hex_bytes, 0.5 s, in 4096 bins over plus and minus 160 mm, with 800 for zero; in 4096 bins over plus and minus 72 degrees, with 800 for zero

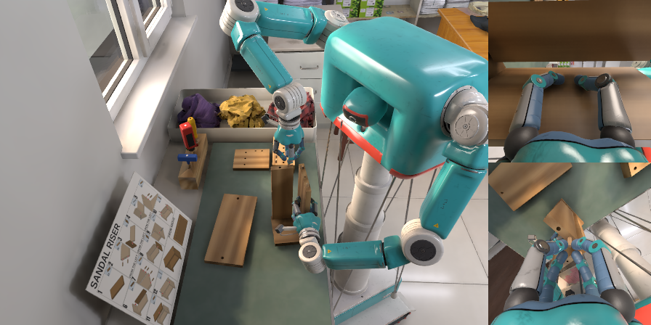R 85 770 846, 0 100 0, 100 0 8, 13, tips 0 -13 123, 13 0 123, 0 13 123, -13 0 123. L 132 937 807, -1 1 100, -70 -72 0, 19, tips 0 19 122, 19 0 122, 0 -14 122, -13 0 122. Base. Camera 1090, -5 68 73, 100 7 0

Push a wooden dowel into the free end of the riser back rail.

800800800800800800FF980085D8037B88008038007A97F88628007FE800800800800800800F87800800800800800800800800800800800800800800800
